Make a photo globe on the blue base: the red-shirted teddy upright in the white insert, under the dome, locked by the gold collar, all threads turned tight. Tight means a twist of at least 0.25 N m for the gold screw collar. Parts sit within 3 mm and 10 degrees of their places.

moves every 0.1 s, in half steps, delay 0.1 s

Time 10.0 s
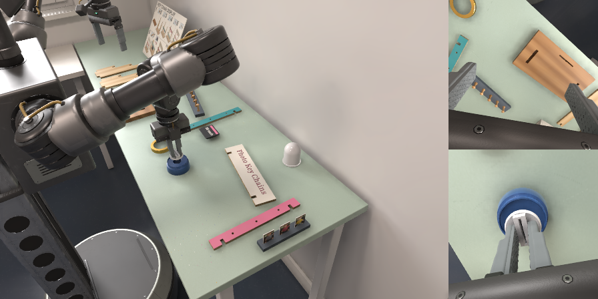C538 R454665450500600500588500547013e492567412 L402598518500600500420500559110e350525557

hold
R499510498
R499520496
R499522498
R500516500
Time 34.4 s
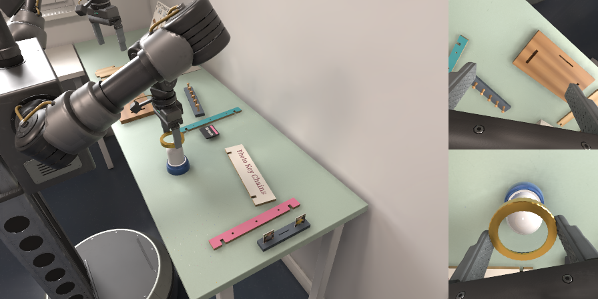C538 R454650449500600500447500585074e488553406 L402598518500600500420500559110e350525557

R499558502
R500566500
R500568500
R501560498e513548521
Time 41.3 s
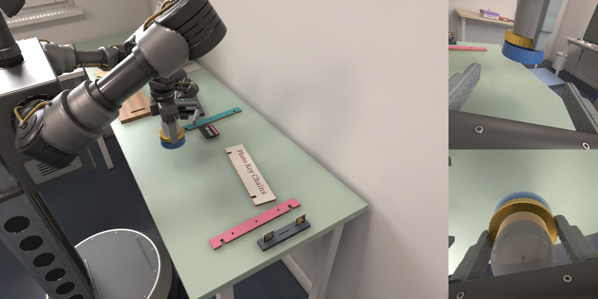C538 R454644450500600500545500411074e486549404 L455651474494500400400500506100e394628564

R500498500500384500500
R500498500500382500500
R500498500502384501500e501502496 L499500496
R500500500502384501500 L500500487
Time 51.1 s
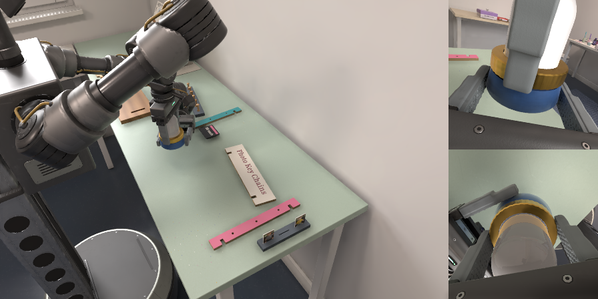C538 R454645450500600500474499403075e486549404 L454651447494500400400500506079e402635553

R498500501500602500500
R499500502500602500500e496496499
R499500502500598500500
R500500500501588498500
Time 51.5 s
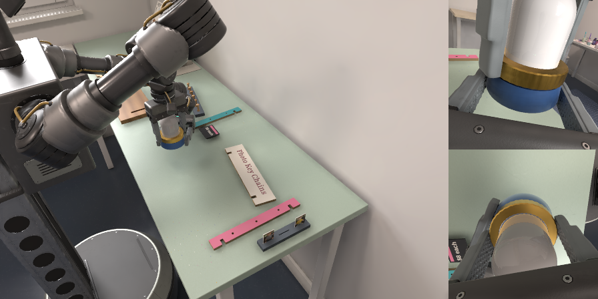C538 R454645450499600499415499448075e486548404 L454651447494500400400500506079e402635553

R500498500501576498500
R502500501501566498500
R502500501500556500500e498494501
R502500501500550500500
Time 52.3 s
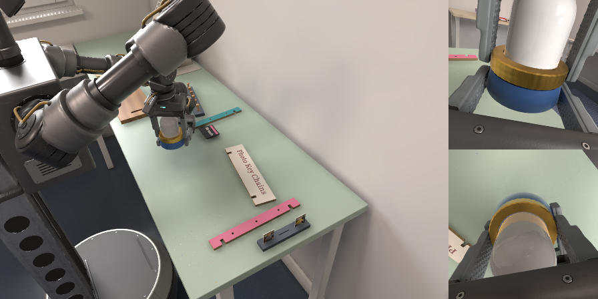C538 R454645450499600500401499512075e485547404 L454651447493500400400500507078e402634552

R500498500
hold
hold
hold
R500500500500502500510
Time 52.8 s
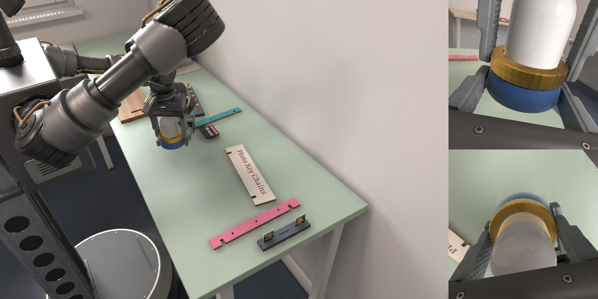C538 R454645450500600500401500513075e485547404 L454651447494500400400500506078e402634553

hold
R500500500
hold
R500500500500492500500
R500500500500476500500
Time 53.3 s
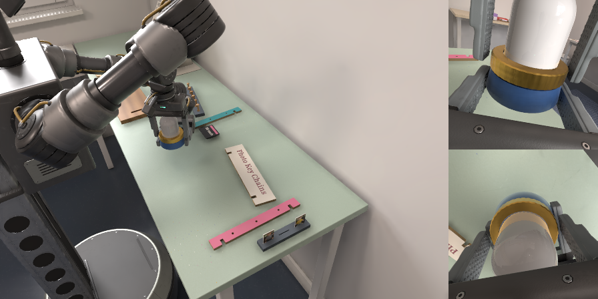C538 R454645450500600500401500513085e485547404 L454651447494500400400500506078e402635553

R500500500500456500500
R500498500500440500500
R500498500500434500500
R498500499501440498500e498496501
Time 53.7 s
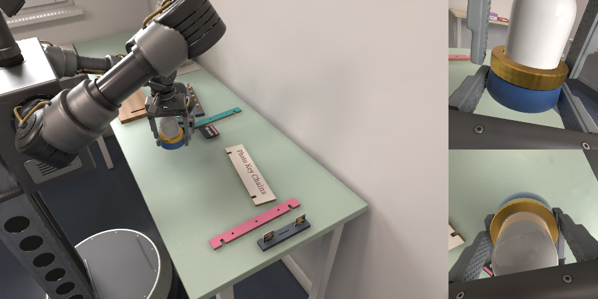C538 R454645450499600500400499493085e486548404 L454651447494500400400500506078e402635553

R498500499501456498500
R500500500500474500500
R500500500500486500500
hold
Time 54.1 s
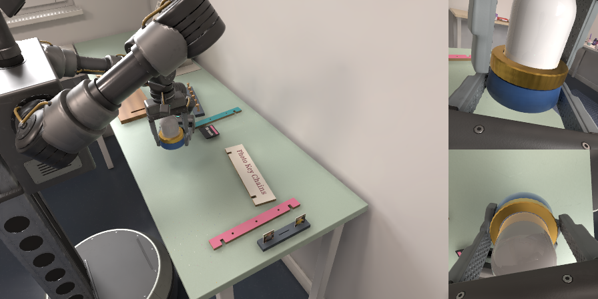C538 R454645450500600500410500457085e485548404 L454651447494500400400500506078e402635553

hold
hold
R498498499500502500494
hold
R500500500500500500500
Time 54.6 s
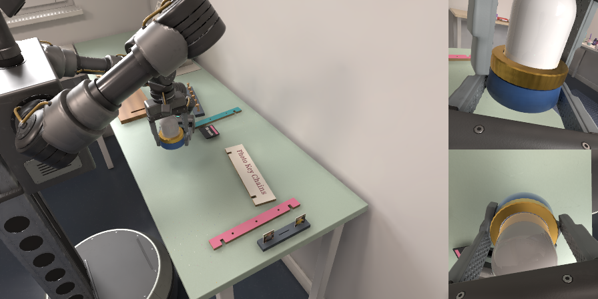C538 R454645450500600500411500455085e485548404 L454651447494500400400500506078e402635553

R500500500500500500494
R500500500500500500494
R500500500500500500494
hold
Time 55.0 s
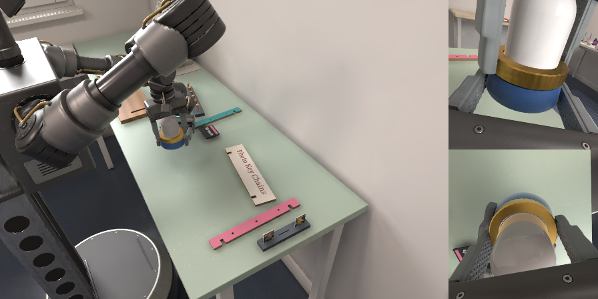C538 R454645450500600500411500455075e485548404 L454651447494500400400500506078e402635553

R500500500500500500494
R500500500500506500500
R500500500500520500500
R502500501500536500500
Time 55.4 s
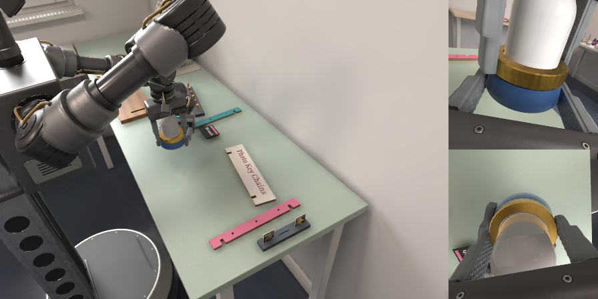C538 R454645450500600500410500456075e486548404 L454651447493500400400500507078e402635553

R502500501500550500500
R501498502501552498500
R501498502501546498500
R502500501501532498500
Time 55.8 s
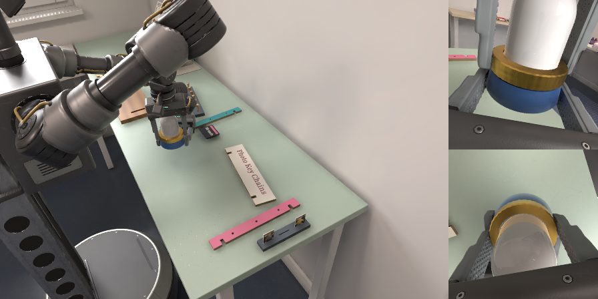C538 R454645450500600500401500483075e486548404 L454651447493500400400500507078e402634552

hold
R502500499
hold
hold
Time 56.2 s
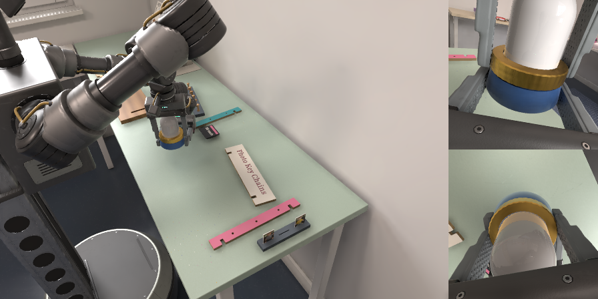C538 R454645450500600500400500491075e486548404 L454651446492500400400500508078e403634552

L500500500498496499521
L502500501
L502500501500496500500
hold
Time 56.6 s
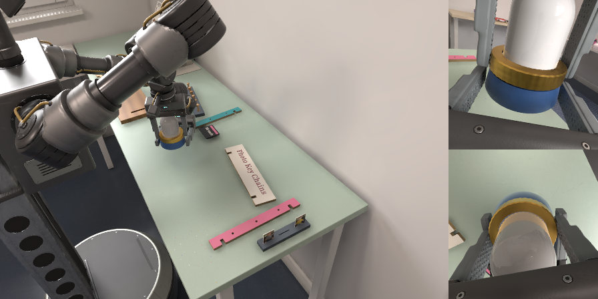C538 R454645450500600500400500492075e486548404 L454651446492500400400500508087e402634552

hold
hold
L499500504
L501500523
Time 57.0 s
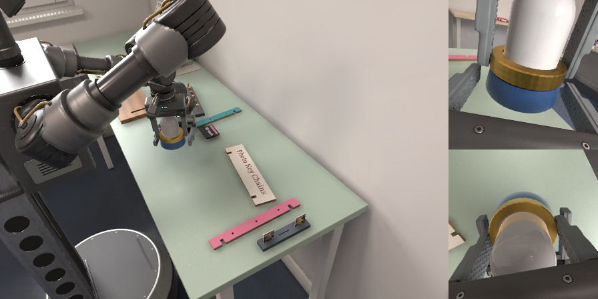C538 R454645450500600500400500493075e486548404 L454651447494500400400500506099e402635553

L502500549
L504500576
R500502500 L505500592
R500518500e501508509 L506500598
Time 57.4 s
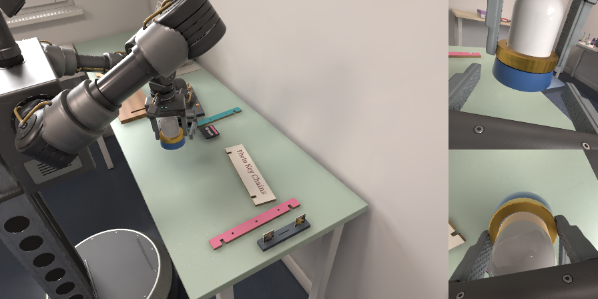C538 R454645450500600500400500493075e486548404 L454651455494500400400500506099e399633557

R500540500e509524519 L504500589
R498568499e517548532 L504500570
R498586499e524568539 L504500549
R500588500e524576537 L503500524
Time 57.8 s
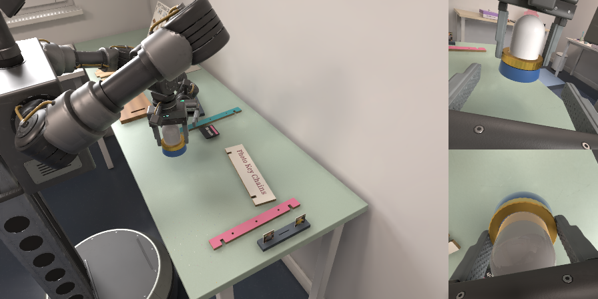C538 R454655450500600500400500493075e487553408 L455651473494500400400500506099e395628563

R500580500e520568531 L501498509
R498562499e514554523
R498544499e507540517
R500528500e506524508
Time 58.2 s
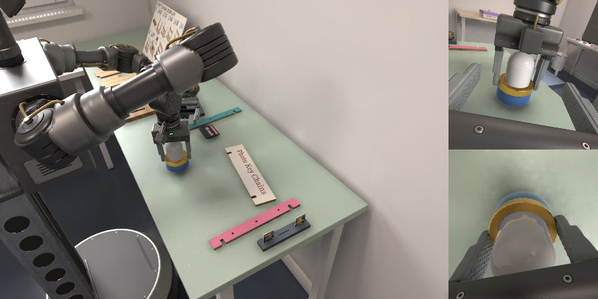C538 R454670450500600500400500493075e491567414 L456651475494500400400500506099e394627564

R500518500 L499500498
hold
hold
hold
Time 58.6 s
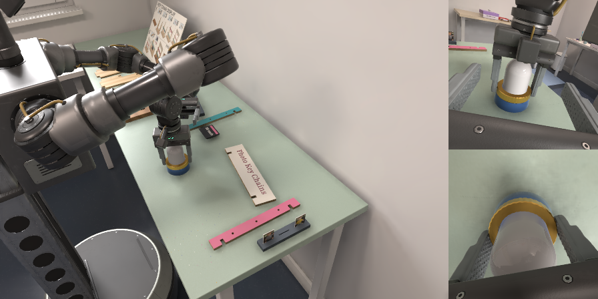C538 R454673450500600500400500493075e492570416 L455651475494500400400500506099e394627564

R498502499499500502515
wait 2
R498502499500500500500
R500496500500500500506
R501478498
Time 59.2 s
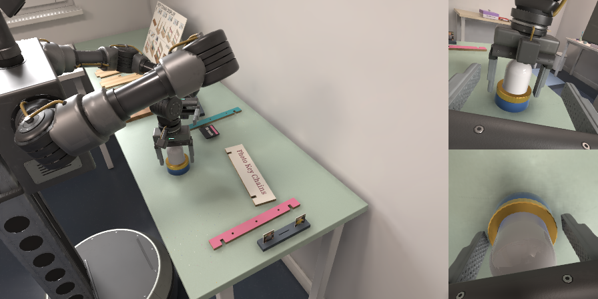C538 R454673450500600500400500493090e492570416 L456651475494500400400500506099e394627564

R500454500
R500428500
R498414499
R498406499
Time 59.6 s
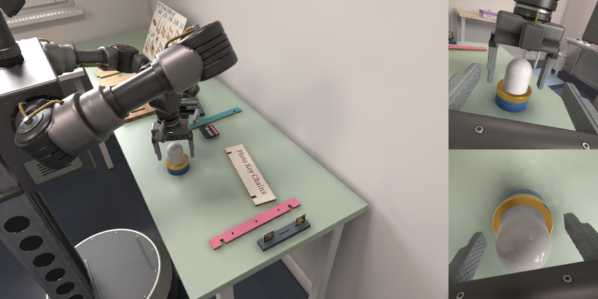C538 R454665450500600500400500493096e491564413 L456651475494500400400500506099e394627564

R500408500e472422460
R500418500
R500436500
R500464500
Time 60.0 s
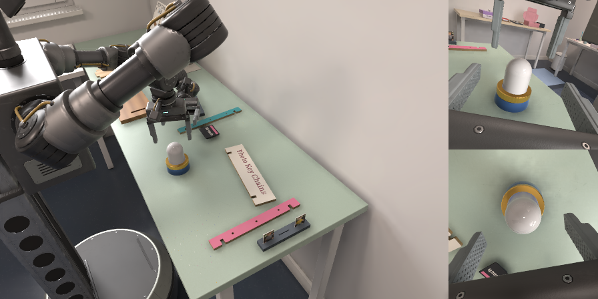C538 R454648450500600500400500493096e486549405 L456651475494500400400500506099e394628564

R502486501
hold
R500500500
hold
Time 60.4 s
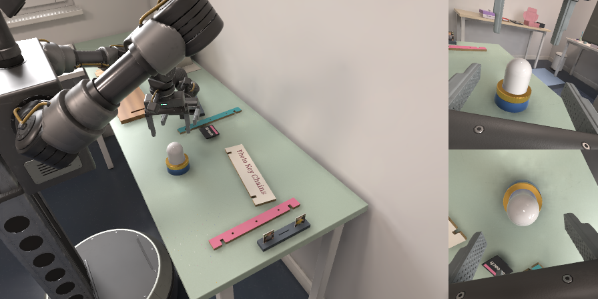C538 R454643450500600500400500493096e485546403 L456651475494500400400500506099e394628564

hold
hold
hold
hold
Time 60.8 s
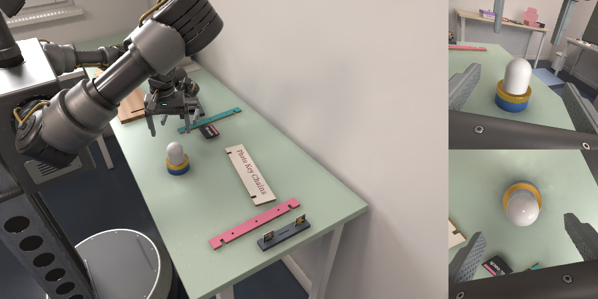C538 R454643450500600500400500493096e484546403 L456651475494500400400500506099e394628564

hold
hold
hold
hold
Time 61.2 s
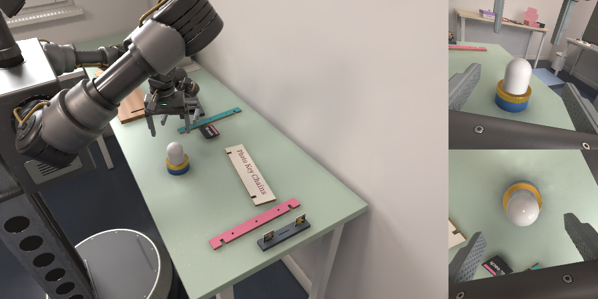C538 R454643450500600500400500493096e485546403 L456651475494500400400500506099e394628564

hold
hold
hold
hold
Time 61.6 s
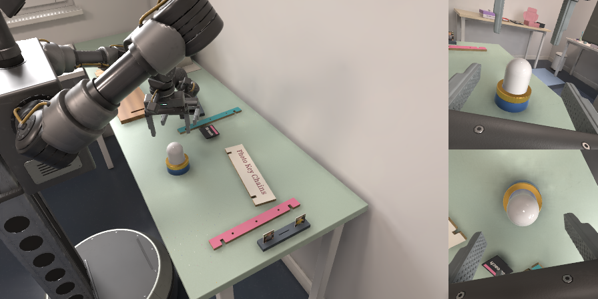C538 R454643450500600500400500493096e485546403 L456651475494500400400500506099e394628564

done
